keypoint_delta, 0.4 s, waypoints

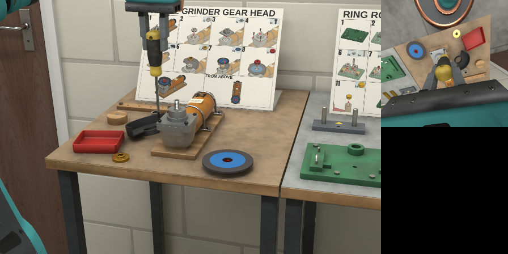R -85 267 1134, -1 100 0, -93 -1 36, 31. Camera 532, -1 38 93, 100 3 0

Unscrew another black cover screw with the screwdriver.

R500500500465499478536500521
